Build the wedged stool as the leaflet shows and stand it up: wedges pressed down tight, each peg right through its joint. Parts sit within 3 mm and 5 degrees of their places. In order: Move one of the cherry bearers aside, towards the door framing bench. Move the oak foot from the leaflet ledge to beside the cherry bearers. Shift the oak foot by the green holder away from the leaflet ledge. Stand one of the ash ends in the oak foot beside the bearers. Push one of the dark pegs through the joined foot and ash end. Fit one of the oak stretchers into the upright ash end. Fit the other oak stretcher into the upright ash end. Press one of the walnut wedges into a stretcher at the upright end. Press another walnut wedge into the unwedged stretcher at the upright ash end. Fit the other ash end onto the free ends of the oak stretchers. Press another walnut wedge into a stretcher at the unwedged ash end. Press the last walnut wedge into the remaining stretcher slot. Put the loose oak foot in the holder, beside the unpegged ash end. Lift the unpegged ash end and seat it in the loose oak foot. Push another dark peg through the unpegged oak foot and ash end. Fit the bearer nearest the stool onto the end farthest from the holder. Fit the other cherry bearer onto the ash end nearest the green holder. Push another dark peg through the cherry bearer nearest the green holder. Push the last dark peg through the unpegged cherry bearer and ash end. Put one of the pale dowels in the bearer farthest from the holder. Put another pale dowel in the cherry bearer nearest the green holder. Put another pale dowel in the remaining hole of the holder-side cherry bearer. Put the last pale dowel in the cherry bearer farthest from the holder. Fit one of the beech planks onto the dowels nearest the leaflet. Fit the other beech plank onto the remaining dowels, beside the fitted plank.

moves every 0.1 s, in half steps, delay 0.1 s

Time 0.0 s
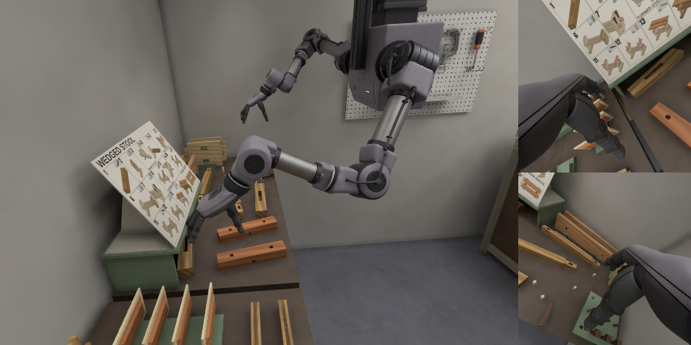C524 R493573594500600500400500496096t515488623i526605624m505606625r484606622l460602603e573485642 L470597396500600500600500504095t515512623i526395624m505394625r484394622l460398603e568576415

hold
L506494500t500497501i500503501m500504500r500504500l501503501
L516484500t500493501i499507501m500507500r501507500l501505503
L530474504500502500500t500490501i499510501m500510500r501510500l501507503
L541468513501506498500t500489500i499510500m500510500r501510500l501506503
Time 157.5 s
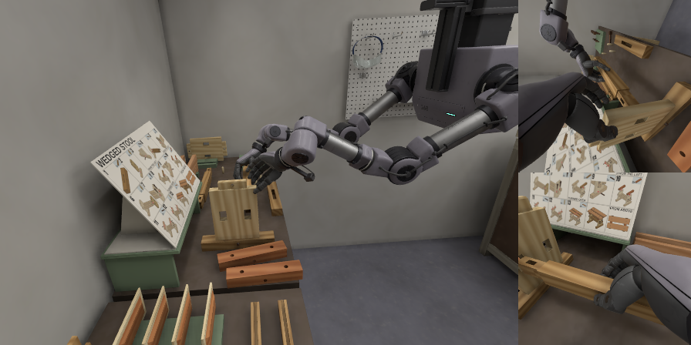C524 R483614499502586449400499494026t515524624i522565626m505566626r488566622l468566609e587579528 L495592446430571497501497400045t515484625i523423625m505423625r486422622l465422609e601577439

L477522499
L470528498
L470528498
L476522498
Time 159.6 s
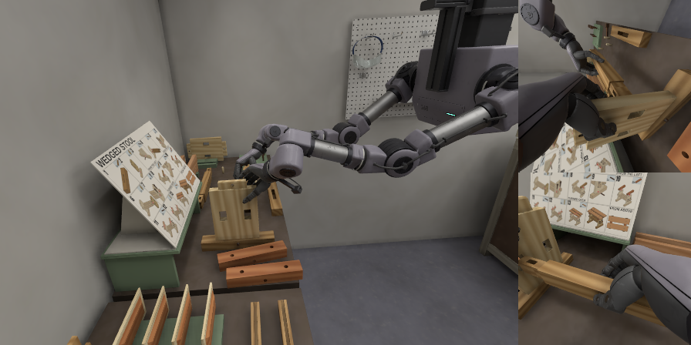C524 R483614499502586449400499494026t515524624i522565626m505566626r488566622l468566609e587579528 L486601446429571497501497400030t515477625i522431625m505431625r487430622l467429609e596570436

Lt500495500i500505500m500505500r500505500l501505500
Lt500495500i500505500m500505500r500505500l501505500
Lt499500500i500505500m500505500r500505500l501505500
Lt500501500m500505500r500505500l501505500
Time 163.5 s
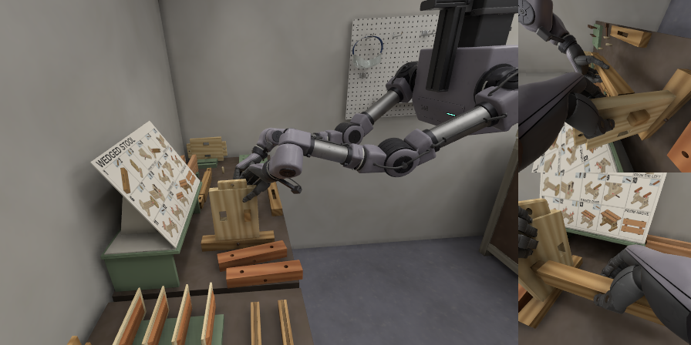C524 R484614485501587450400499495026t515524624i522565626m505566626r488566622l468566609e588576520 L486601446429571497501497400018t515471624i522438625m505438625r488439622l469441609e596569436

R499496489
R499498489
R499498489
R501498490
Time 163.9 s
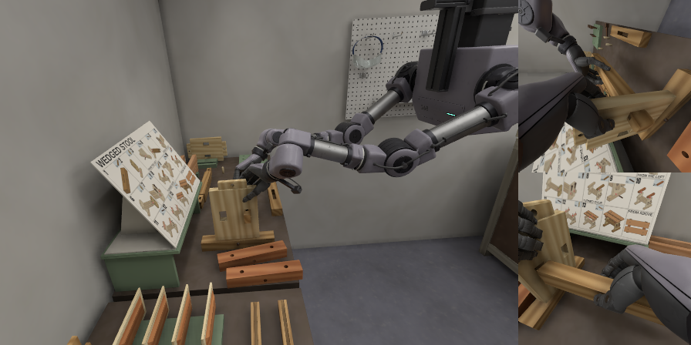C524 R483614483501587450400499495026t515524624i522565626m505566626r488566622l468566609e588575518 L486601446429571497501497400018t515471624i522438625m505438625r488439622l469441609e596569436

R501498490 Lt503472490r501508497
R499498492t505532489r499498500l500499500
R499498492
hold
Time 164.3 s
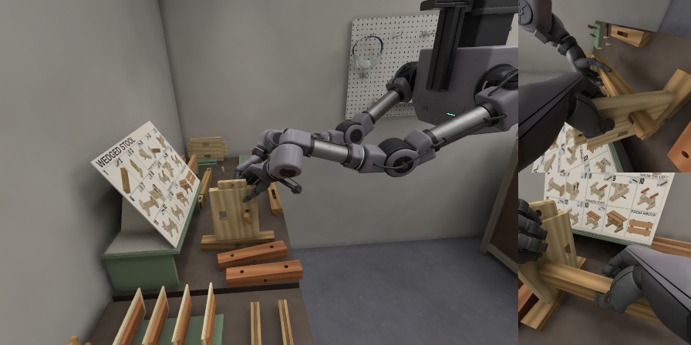C524 R484614481501587450400499495026t515524624i522565626m505566626r488566622l468566609e588575517 L486601446429571497501497400018t515471624i522438625m505438625r488439622l469441609e596569436

Ri498478491r500496499
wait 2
Rt502517496i499489497m500497499r500498500
Rt500501500i500501500m500500501r500501500l500501500
Rt500499500m500501500
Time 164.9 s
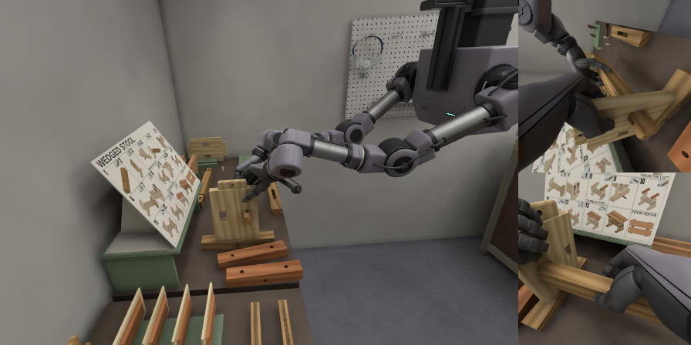C524 R484614480501587450400499495027t515523624i522565626m505566626r488566622l468566609e588575517 L486601446429571497501497400018t515471624i522438625m505438625r488439622l469441609e596569436

R500500497i500501500r500501500
Rm500501500r500501500l500502500
Rt501500500i500501500m500502500r500502500
Rt501496500i501505500m500505500r500505500l499505500
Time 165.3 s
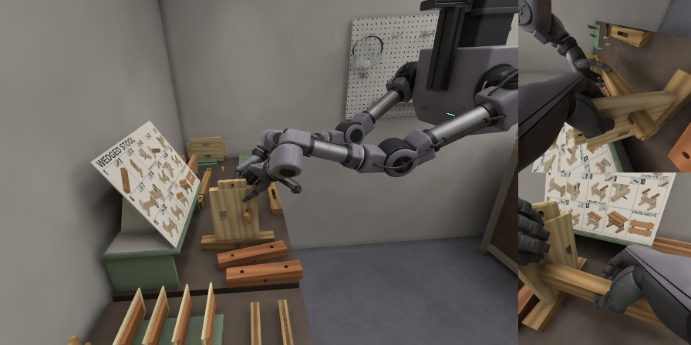C524 R484614480501587450400499495031t514521625i522567626m505568626r487568622l468568609e588575517 L486601446429571497501497400018t515471624i522438625m505438625r488439622l469441609e596569436

Rt501494499i501510499m500507499r499508500l498508500
Rm500508499r499508500l498508500
Rt500498500
Ri500501500m500502500
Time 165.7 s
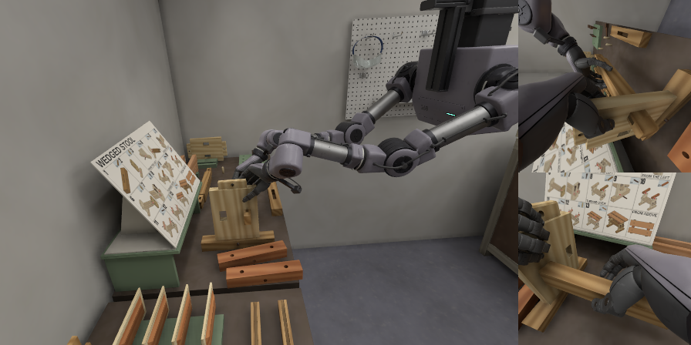C524 R484614480501587450400499495045t515516624i523577625m505576625r487577622l466576609e588575517 L486601446429571497501497400018t515471624i522438625m505437625r488439622l469441609e596569436

Rt500501500
Rt500501500
Lt503473490i499513496r501509496
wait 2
R499490504t500496500i500504500m500504500r500504499l499504500
R498478512i500505500m500505500l499505500
R499462523
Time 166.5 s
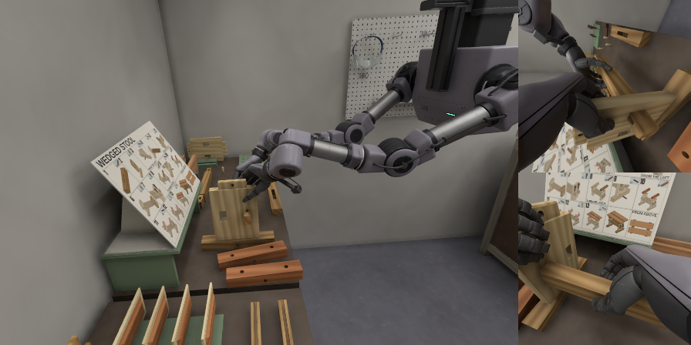C524 R484612481501587450400499495048t515515624i523578625m505578625r486579622l465579609e588575517 L486601446429571497501497400018t515471624i522437625m505437625r488439622l469441609e596569436

R499452533
R495452550r500501500
R490458565
R486476579
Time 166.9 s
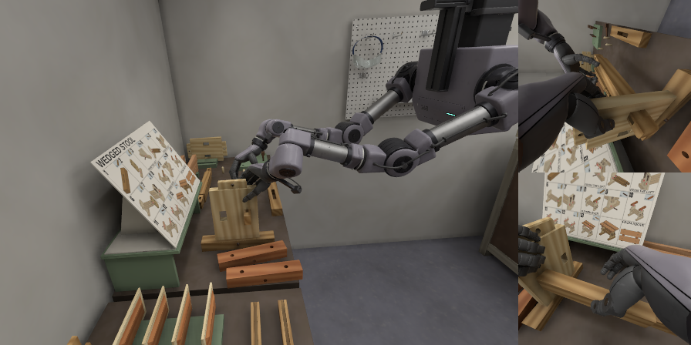C524 R483603490501587450400499495053t515513624i524581625m505581625r486581621l465582609e586575523 L486601446429571497501497400018t515471624i522437625m505437625r488439622l469441609e596569436

R484492591
R484498597
R487496593
R492496569
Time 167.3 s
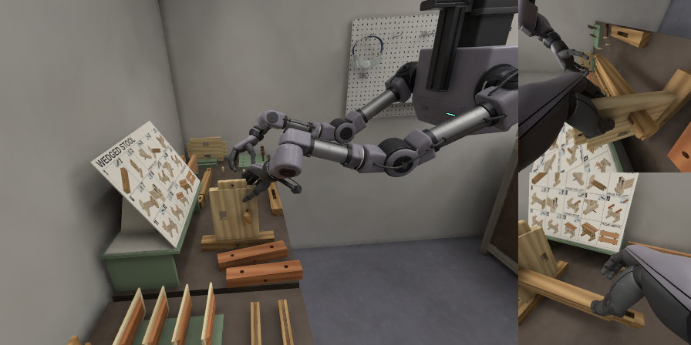C524 R480600510501587450400499495053t515513624i524581625m505581625r486582621l465582609e583575536 L486601446429571497501497400018t515471624i522437625m505437625r488439622l469441609e596569436

R495498543
R497500519
R498500506
hold
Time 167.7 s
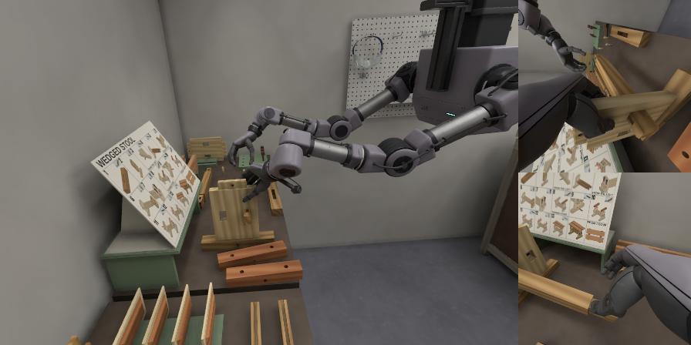C524 R479600518501587450400499495053t515513624i524581625m505581625r486582621l465582609e582574540 L486601446429571497501497400018t515471624i522437625m505437625r488439622l469441609e596569436

hold
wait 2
L501498498 B501499501
B501498501
L501498498 B502497501
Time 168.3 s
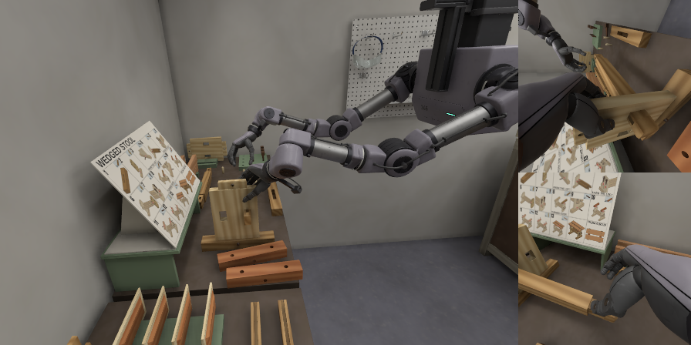C524 R478600518502587450400499495053t515513624i524581625m505581625r486582621l465582609e582574540 L486601446430571497501497400018t515471624i522437625m505437625r488439622l469441609e596570436

L504498498 B502496501
L505498497500502500500 B503496502
L505498497 B503495503
L507498495 B503495503
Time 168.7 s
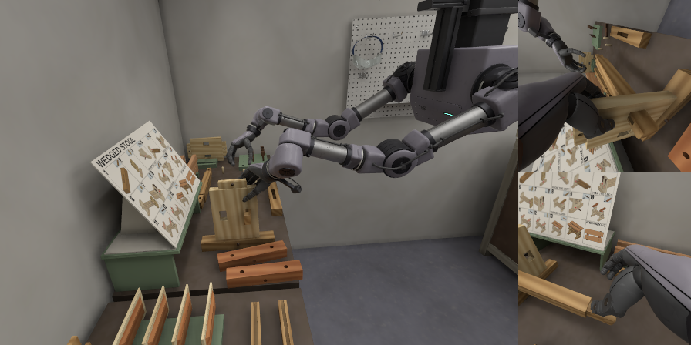C524 R477600519502587450400499494053t515513624i524581625m505581625r486582621l465582609e580574541 L486601446430571497500496400018t515471624i522437625m505437625r488439622l469441609e596571437

L507500498502500501500 B504494503
L508498496 B505493503
L509498495502502501500 B505492504
L509498495 B505492504
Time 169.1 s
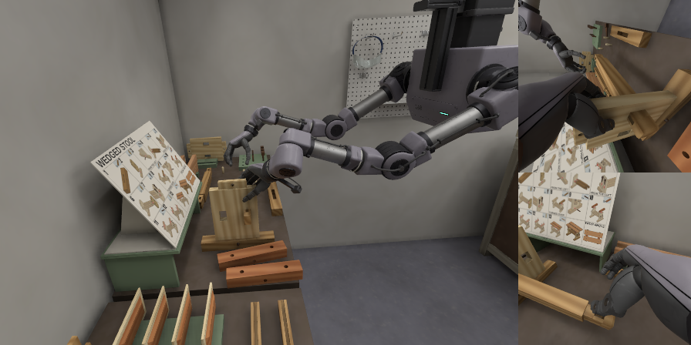C524 R474600519502587450400499493053t515513624i524581625m505581625r486582621l465582609e577574543 L486601446429571498501497400018t515471624i522437625m505437625r488439622l469441609e595573439

L509498495500502500500 B505491505
L509498495 B506491505
L509498495 B506490505
L511498493502502501500 B506490505
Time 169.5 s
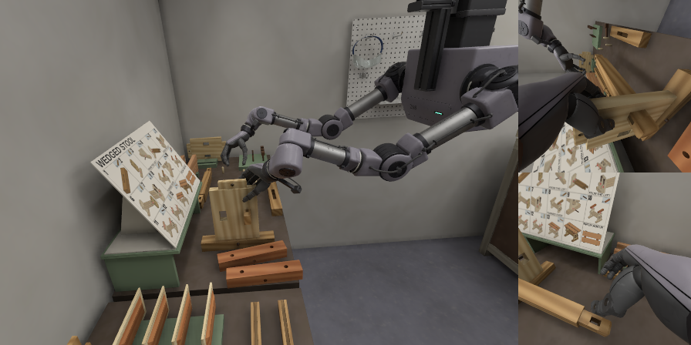C524 R471600520503587450400499492053t515513624i524581625m505581625r486582621l465582609e573574545 L486601446429571497501497400018t515471624i522437625m505437625r488439622l469441609e594575441

L514498493 B507489506
L514498493500502500500 B508488506
L514498493500502500500 B508488506
L514498493 B507488506
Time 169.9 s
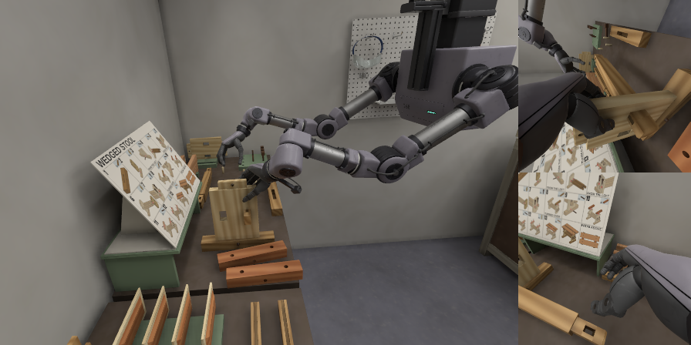C524 R466600521504587450400499490053t515513624i524581625m505581625r486582621l465582609e568574548 L486601446429571497501497400018t515471624i522437625m505437625r488439622l469441609e593578443

L515498492500502500500 B508487506
L516498493 B508487506
L515498494503502500500 B508487507
L516500493502504501500 B509486507
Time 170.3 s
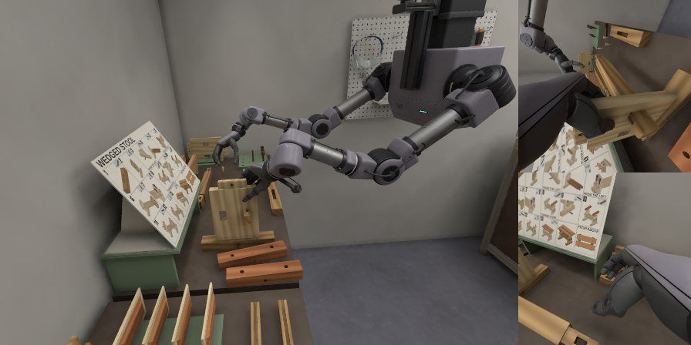C524 R461600522505587450401499488053t515513624i524581625m505581625r486582621l465582609e563574551 L486601447429571497501497400018t515471624i522437625m505437625r488438622l469441609e592581446

L516498490 B509486507
L516498493501502498500 B509486507
L518498491501502498500 B509486507
L516498490500502500500 B509485507
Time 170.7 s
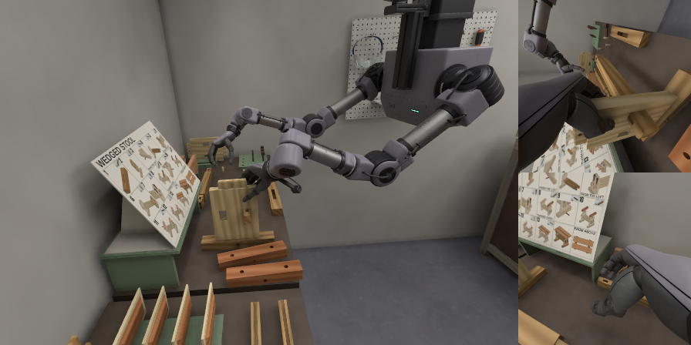C524 R456600523506587450401499486053t515513624i524581625m505581625r486582621l465582609e557574554 L486601446430571497501497400018t515471624i522437625m505437625r488439622l469441609e590583448

L516500493502502501500 B509486507
L516500493502502501500 B509486507
L518498491500504500500 B509486508
L516498493 B509485508
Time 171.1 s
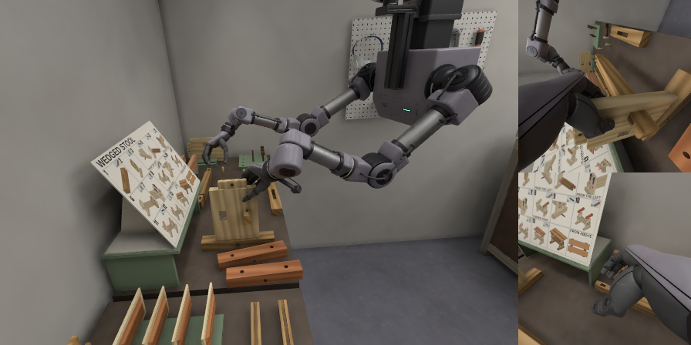C524 R450600523507587450401499484053t515513624i524581625m505581625r486582621l465582609e550574557 L486601447429571497500496400018t515471624i522437625m505437625r488438622l469441609e589586451

L516500493502502501500 B509485507
L516498493502502501500 B509485507
L516498493501502498500 B509486507
L515498492501502498500 B509487507
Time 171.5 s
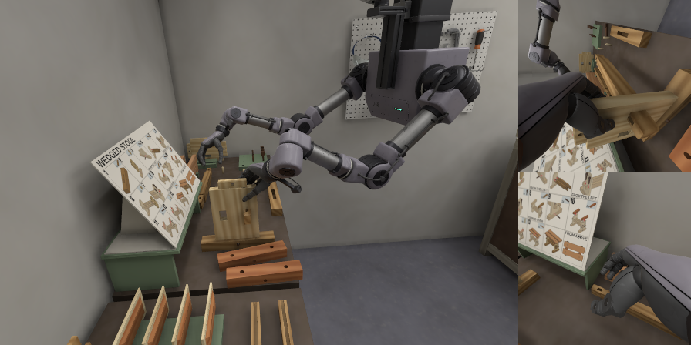C524 R444600524508587451402499482053t515513624i524581625m505581625r486582621l465582609e544574560 L486601447429571497501497400018t515471624i522437625m505437625r488438622l469441609e587588453

L515500492502504501500 B509487507
L515500492 B508486507
L516498493500502500500t504474491m500506498r501510495 B508486506
L515498494 B508487506
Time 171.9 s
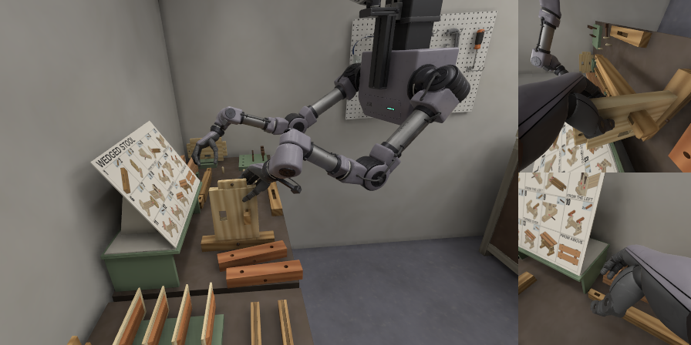C524 R439600525509587451402499480053t515513624i524581625m505581625r486582621l465582609e538574563 L486601447429571497500496400018t515471624i522437625m505437625r488438622l469441609e586590455

L514498493502502501500 B508488506
L514500493502502501500r501509496 B507489506
L512500495 B507489506
L512498495501502498500 B507489506
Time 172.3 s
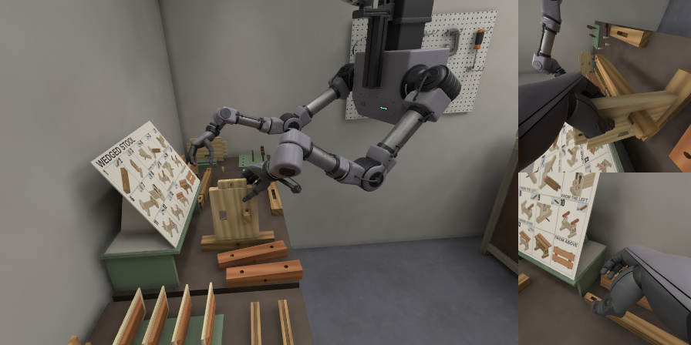C524 R434600525510587451403499478053t515513624i524581625m505581625r486582621l465582609e532574565 L486601447429570497501496400018t515471624i522438625m505437625r488438621l469441609e585591456

L512498495 B507489505
L511500493502502501500 B506490505
L509500495502502501500 B506491505
L509500495 B506491504
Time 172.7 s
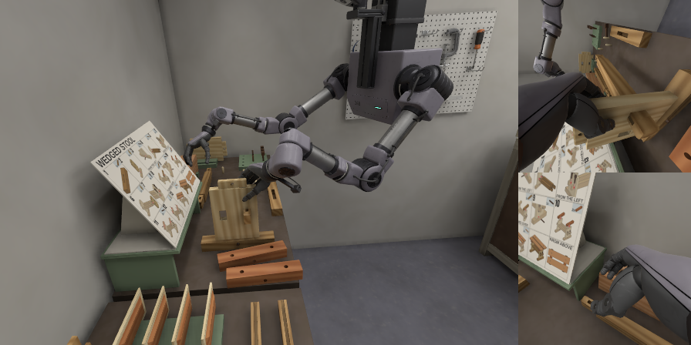C524 R430600525511587451403499476053t515513624i524581625m505581625r486582621l465582609e528574567 L486601447429571497500496400018t515471624i522437625m505437625r488438621l469441609e584592457

L509498495 B505492504
L508500496502502501500 B504493504
L507500495 B504493503
L507498495 B504493503
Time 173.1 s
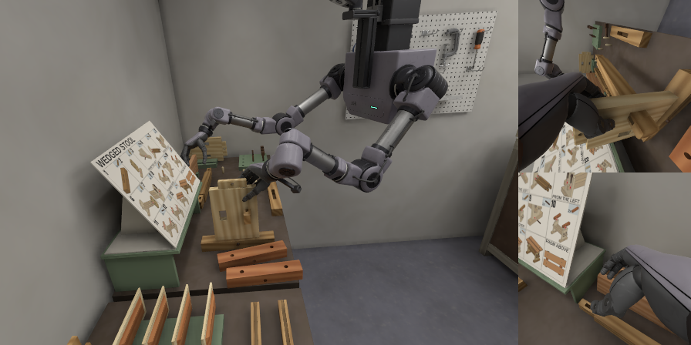C524 R428600525512587451403499475053t515513624i524581625m505581625r486582621l465582609e524574568 L486601447429570497500496400018t515471624i522437625m505437625r488438621l469441609e583593458

L504500498 B504495503
L504500498 B503496502
L503498497 B502496502
L503500500 B502496502
